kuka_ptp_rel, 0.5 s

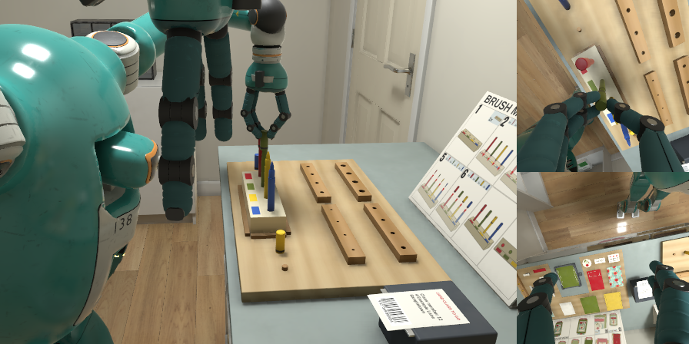R joints 131 104 -74 114 125 -115 -44, 321 -354 373, 0 0 -100, 0 100 0, 126, tips 0 -75 146, 12 74 147, -12 74 147. L joints 95 97 -64 130 -72 89 34, 357 295 192, 0 0 -100, 93 -38 0, 7, tips 0 13 146, 12 -12 147, -12 -11 146. Torso joints 449. Base. Camera 378 -688 493, -3 93 -37, 100 4 1

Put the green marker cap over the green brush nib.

L: PTP_REL {A1 -1.83, A2 -0.08, A3 -0.79, A4 0.38, A5 -1.92, A6 -1.79, A7 -0.22}
L: GRIP(0.0)
